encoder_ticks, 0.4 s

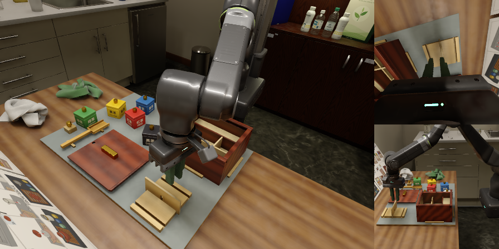R joints -15 54 62 0 64 -60, 677 101 117, 0 -1 -100, 97 -25 0, 16. Torso joints 486. Base. Camera 974 274 539, -70 -36 -61, -51 86 8
1873,2658,2754,2044,2779,1364,16,486,0,0,2048

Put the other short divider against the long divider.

1881,2691,2711,2045,2787,1255,16,486,0,0,2048
